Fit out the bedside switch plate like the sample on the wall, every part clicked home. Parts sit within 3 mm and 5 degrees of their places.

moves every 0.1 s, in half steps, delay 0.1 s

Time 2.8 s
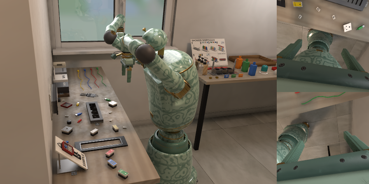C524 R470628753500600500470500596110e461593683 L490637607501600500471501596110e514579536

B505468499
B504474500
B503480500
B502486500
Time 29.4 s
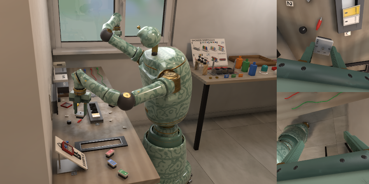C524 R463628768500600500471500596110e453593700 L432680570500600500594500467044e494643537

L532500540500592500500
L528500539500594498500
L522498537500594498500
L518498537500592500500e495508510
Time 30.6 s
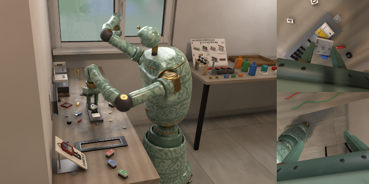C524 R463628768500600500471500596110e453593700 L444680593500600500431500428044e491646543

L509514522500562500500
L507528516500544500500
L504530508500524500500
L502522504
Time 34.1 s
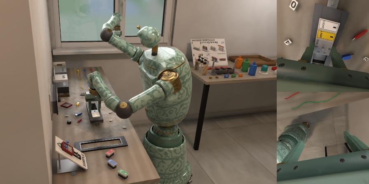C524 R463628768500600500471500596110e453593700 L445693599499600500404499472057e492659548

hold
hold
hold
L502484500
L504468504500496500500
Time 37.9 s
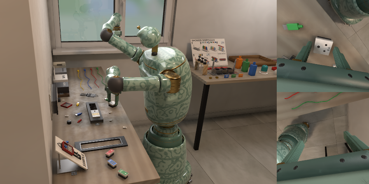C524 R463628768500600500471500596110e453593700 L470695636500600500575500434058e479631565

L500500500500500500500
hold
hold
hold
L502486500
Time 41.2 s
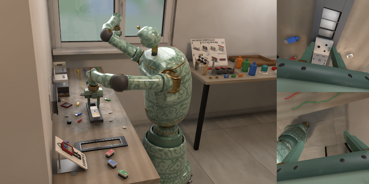C524 R463628768500600500471500596110e453593700 L442692609500600500596500529044e484623552

L500508500
L500520500
L500522500
L500528498500500500500
L500528498
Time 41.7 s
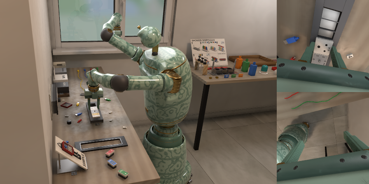C524 R463628768500600500471500596110e453593700 L442693609500600500596501528044e484623552

hold
hold
L500514498
L502504498
L502498498
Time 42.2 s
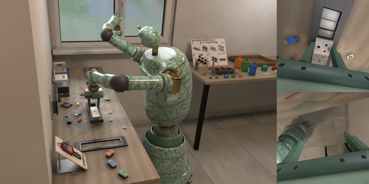C524 R463628768500600500471500596110e453593700 L442693609499600500596501528044e485623552

L502496500
hold
hold
hold
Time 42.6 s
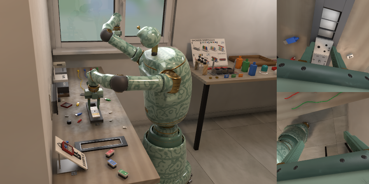C524 R463628768500600500471500596110e453593700 L442693609499600500596501528044e485623552

L500494498500500500515
hold
L502496500
hold
hold
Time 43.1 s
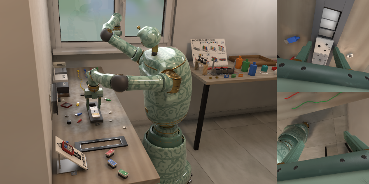C524 R463628768500600500471500596110e453593700 L442692609499600500596501528059e485623552

hold
L502486500
L504470496500498500500
L509458474500486500500
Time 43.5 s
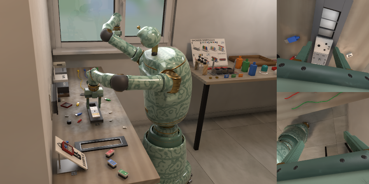C524 R463628768500600500471500596110e453593700 L442690609499600500596501528059e485622552

L517456443500474500500
L528472413500460500500
L535490392500448498500
L538498384500444498500
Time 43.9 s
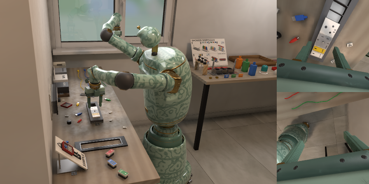C524 R463628768500600500471500596110e453593700 L447683595499600500587501550059e491616542

L538498382500442500500
L538500382500442500500
L538500382500444498500
L538500380500444498500
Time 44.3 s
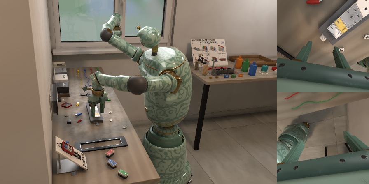C524 R463628768500600500471500596110e453593700 L455683570499600500559501581059e507614525

L538500380500442500500
L538500382500442500500
L540500384500444498500
L538500382500444498500
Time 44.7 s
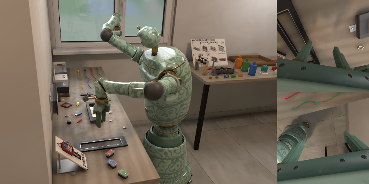C524 R463628768500600500471500596110e453593700 L463683545499600500520500598059e525615514

L538500382500442500500
L538500382500442500500
L538500382498444500500
L536500382498444498500
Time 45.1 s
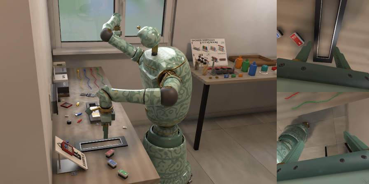C524 R463628768500600500471500596110e453593700 L471683520499600501478499598059e541619508

L536500384500444498500e540506492
L535500390500448500500
L531498402498454500500
L526498419498462500500
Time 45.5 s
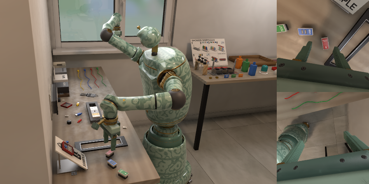C524 R463628768500600500471500596110e453593700 L479683494500600501439499579059e551622506

L521498437498470500500
L514500457498480500500
L509500476498488500500
L503498488500494500500
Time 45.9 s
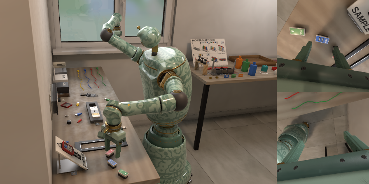C524 R463628768500600500471500596110e453593700 L482683484499600500427500568059e552623506

hold
hold
hold
L500510502498502500500
L500524502498504498500
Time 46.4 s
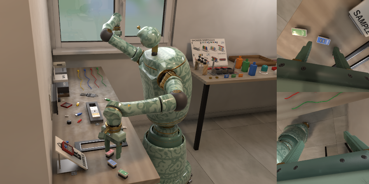C524 R463628768500600500471500596110e453593700 L483683484499600500426499567059e552623506

L498536502500506498500
L498540502500506500500
L500536502
L500528502
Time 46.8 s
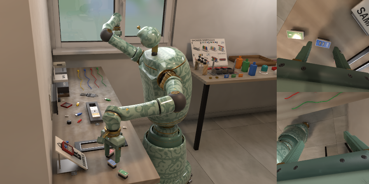C524 R463628768500600500471500596110e453593700 L482690484500600500429501570059e550624506

L500520500
L500512500
hold
hold
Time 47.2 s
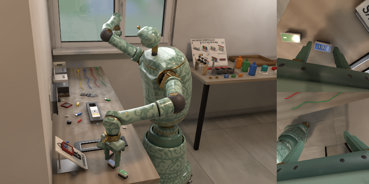C524 R463628768500600500471500596110e453593700 L482695484500600500429500570059e550626506

L502498500500500500477
hold
hold
hold
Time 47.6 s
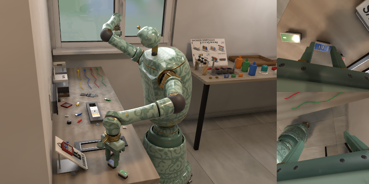C524 R463628768500600500471500596110e453593700 L482695484500600500429500570044e550626506

hold
L500500500500500500490
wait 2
L502484502
L500466504500502500500
L497438514500506500500
L492422532500514500500
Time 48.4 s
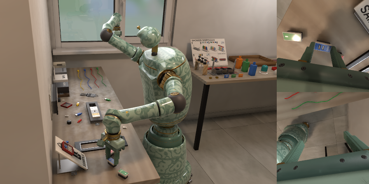C524 R463628768500600500471500596110e453593700 L482692484500600500429500571044e550625506

L481438569500530500500
L469468602500544500500
L464488616500552500500
L464496620500554498500
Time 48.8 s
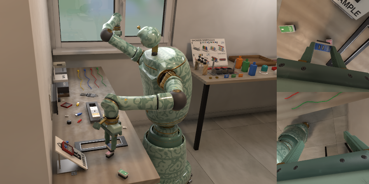C524 R463628768500600500471500596110e453593700 L478680498500600499445501584044e550622506

L464500622502554500500
L464502622502554500500
L464500622502554500500
L462500622500554500500e427478524
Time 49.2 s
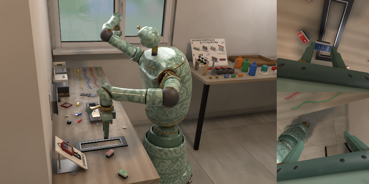C524 R463628768500600500471500596110e453593700 L470680523500600499482501598044e541619508

L462500622500554500500e421478530
L464500622502554500500e418484536
L464500622502552500500
L464498622502552500500
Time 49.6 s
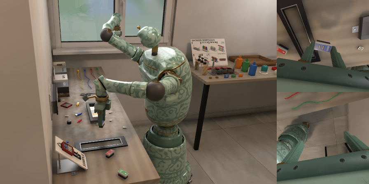C524 R463628768500600500471500596110e453593700 L461680552500600499526501597044e520614516

L464500622500554500500
L462500622500554500500
L464500620502554502500
L464500622502554502500
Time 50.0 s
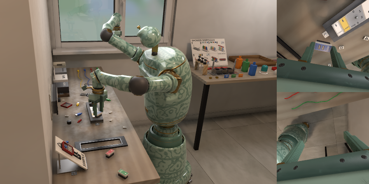C524 R463628768500600500471500596110e453593700 L453680577501600499561501579044e502614530

L464500622502552500500
L464500620500552500500
L466500612500550502500
L469502600500544502500
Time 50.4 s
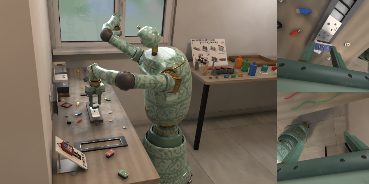C524 R463628768500600500471500596110e453593700 L445680603501600499587500549044e487617549

L478514575502534502500
L485528553502522502500
L491530526502512500500
L496522508
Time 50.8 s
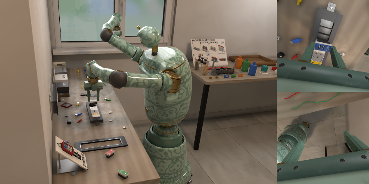C524 R463628768500600500471500596110e453593700 L441683616500600499595500530044e482621558

L500512502
L500502500500500502500
hold
hold
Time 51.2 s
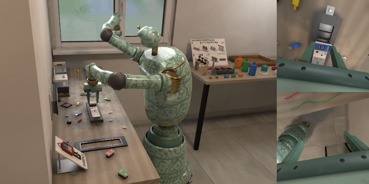C524 R463628768500600500471500596110e453593700 L440686618500600500596500528044e482623559

L502500500
L502504498
L500510498
L500514500
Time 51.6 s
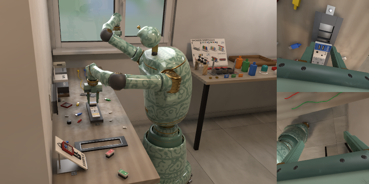C524 R463628768500600500471500596110e453593700 L440687617500600500596500528044e482623559

L502516500
L502516500
L500516500
L500516500
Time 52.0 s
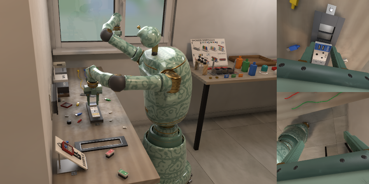C524 R463628768500600500471500596110e453593700 L440690618500600500596500528044e482626559

hold
hold
hold
hold
L500516500
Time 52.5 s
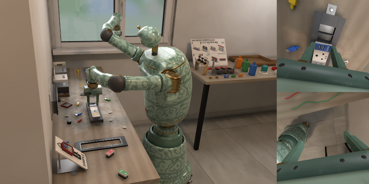C524 R463628768500600500471500596110e453593700 L440691618500600500596500528044e482627559

L500526500
L500530500
L500534500
hold
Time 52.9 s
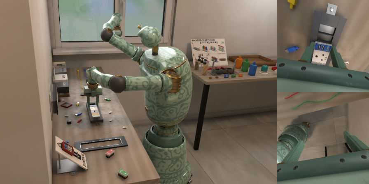C524 R463628768500600500471500596110e453593700 L440693618499600500596501528044e481628559

hold
L500514500
L502504500
L502498500
L500496500
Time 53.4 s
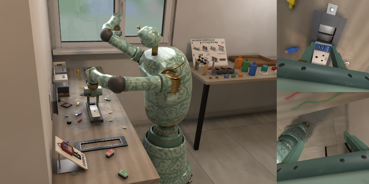C524 R463628768500600500471500596110e453593700 L440693618499600500596501528044e481628559

L500494500
hold
hold
L500494500500500500515
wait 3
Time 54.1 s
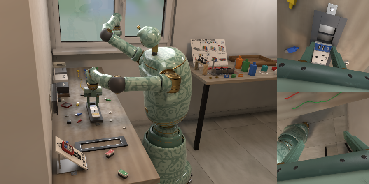C524 R463628768500600500471500596110e453593700 L440693618500600500596500528044e481628559

hold
hold
hold
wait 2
L502486500
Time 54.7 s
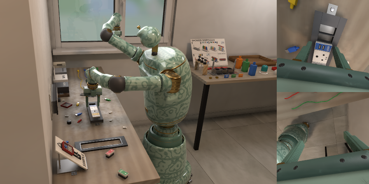C524 R463628768500600500471500596110e453593700 L440692617500600500596500528059e481627559

L504470496
L513458471500494500500
L521456439500488500500
L529472408500484500500
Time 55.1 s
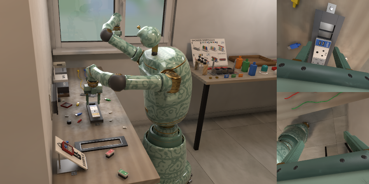C524 R463628768500600500471500596110e453593700 L441687615499600500595501530059e483624556

L537490390500482498500
L538500382500480498500
L540500378500478498500
L540500378500478500500
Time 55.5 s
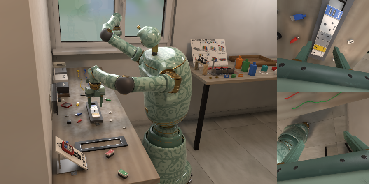C524 R463628768500600500471500596110e453593700 L449683590499600500590501544059e497620533

L540500378498478500500
L540500378498478498500
L540500378500478498500
L540500378500478498500
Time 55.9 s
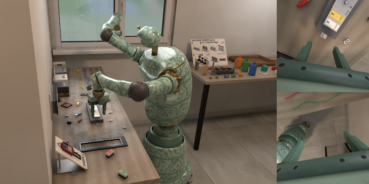C524 R463628768500600500471500596110e453593700 L456683568499600500583501556059e511621521

L540500378498478500500
L540500380498480500500
L540500380500480500500
L540500380500478498500
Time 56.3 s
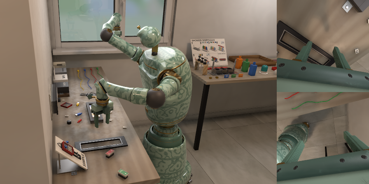C524 R463628768500600500471500596110e453593700 L464683542499600500573501568059e530624510

L540500382498478498500
L537500390498480500500
L533498400498482500500
L528498419498486500500
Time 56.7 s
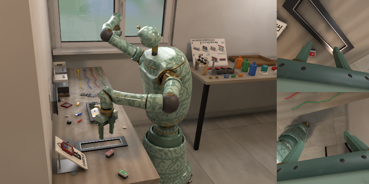C524 R463628768500600500471500596110e453593700 L473683515500600500560500580059e547627506

L521498437500488500500
L514500457500492500500
L509500476498496500500e508494500
L503500488
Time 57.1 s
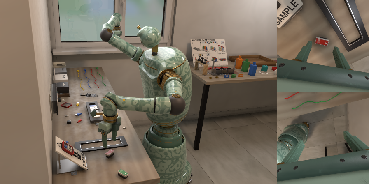C524 R463628768500600500471500596110e453593700 L477683503500600500554500584059e550628506

hold
hold
hold
L502508504
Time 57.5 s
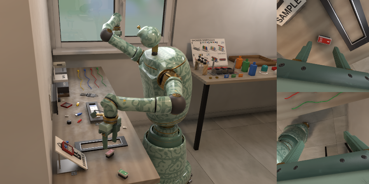C524 R463628768500600500471500596110e453593700 L478683502500600500554501584059e550627506

L502520506500502500500
L502534506500504500500
L502542504
L502538502500502500500
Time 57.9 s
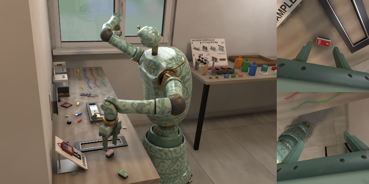C524 R463628768500600500471500596110e453593700 L478689503500600499555501583059e550628506

L500528502
L500518502
L500512500
hold
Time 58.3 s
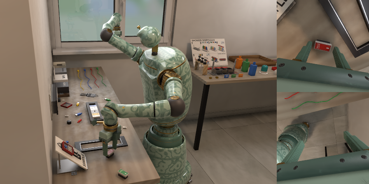C524 R463628768500600500471500596110e453593700 L478695503500600500556500583059e550630506

hold
hold
L502498500500500500477
hold
hold
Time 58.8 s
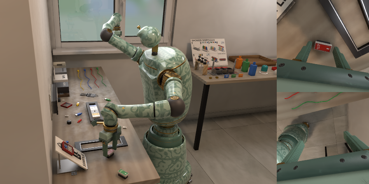C524 R463628768500600500471500596110e453593700 L478695503500600500556500583059e550630506

hold
hold
hold
L500486502
L500466502500502500500
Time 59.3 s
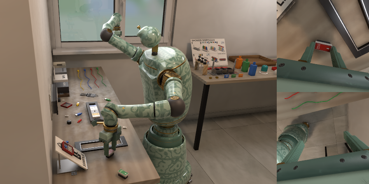C524 R463628768500600500471500596110e453593700 L478694503500600500556500583044e550630506

L498440510500508500500
L493422524500520500500
L483438555500548498500
L474468583500576498500
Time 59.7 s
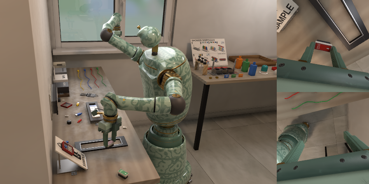C524 R463628768500600500471500596110e453593700 L476681509500600500570500571044e548627506

L469488598500588500500e458488506
L469496600500590500500
L469498600500590500500
L469500600500590500500
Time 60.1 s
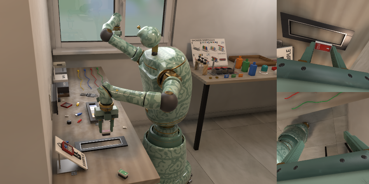C524 R463628768500600500471500596110e453593700 L470679527500600499598500521044e541625507

L469500600500590500500
L471500600500590500500
L471500598500590500500
L469500598500588500500
